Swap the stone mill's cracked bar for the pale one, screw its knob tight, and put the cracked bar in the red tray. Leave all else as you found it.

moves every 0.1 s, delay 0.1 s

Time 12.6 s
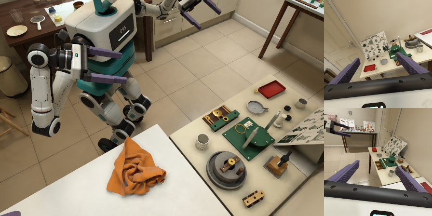C553 R471628394589537526527501404128e387673359 L565638499567527431426526438128e501676590

B537503579
B537503579
B536503578
B535502576
B533502572
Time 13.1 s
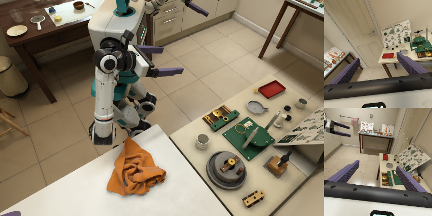C553 R515628407577538551555501416128e446673349 L574638535584527454447526419128e486676603

B531502567
B528502562
B525501555
B522501547
L500500499 B518501539
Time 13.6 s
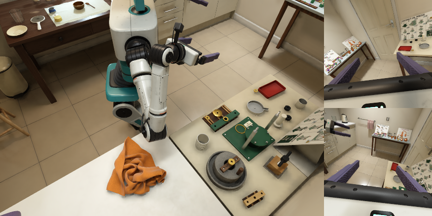C553 R547628427563538568573501432128e495673354 L573638565593527475468526409128e470676610

B514500531
B510500521
L500499499 B505500511
R499500499 B502500502
L500499499 B502500493
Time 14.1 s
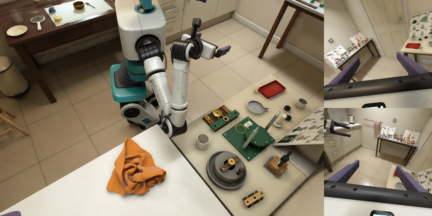C553 R557628435557538573579501438128e515673360 L571638575595527483476526406128e464676612

L500500499 B505500485
B509500477
L501501500 B513500469
R500500499 L501500499 B515499461
B517499454
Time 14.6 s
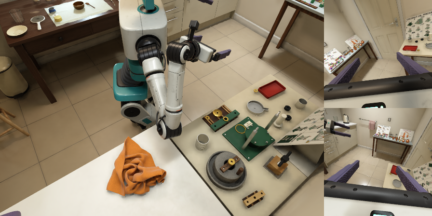C553 R556628429563537568573501432128e510673357 L583638567593527475468526409128e476676612

B520499447
B522499441
B524499436
L501500499 B526498431
B527498427
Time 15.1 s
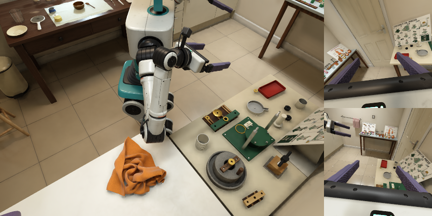C553 R554628411576537553556501417128e494674352 L611638540585527456449526418128e515676608

B528498424
B529498421
B530498419
R500500499 L500500499 B531498418
B531498419
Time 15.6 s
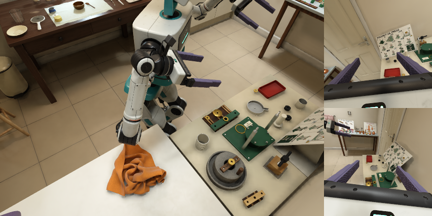C553 R545628388589537527529501404128e471674350 L638638494568527432427526437128e566676589

B530497420
B529497421
L499499500 B528498424
B527499428
B525499432
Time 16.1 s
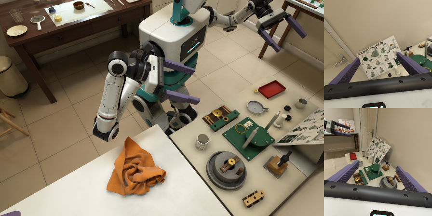C553 R530628369593537500499501400128e447673355 L650638443545527415411526461128e610675554

B524498436
B522498442
L500500501 B519499448
B516500455
B514500462
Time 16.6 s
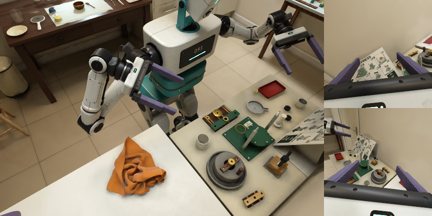C553 R515628359590537479477501403128e431673364 L648638403525527407405526482128e635676519

R501500500 B511500470
B508500478
B505500486
L500500502 B503500494
hold
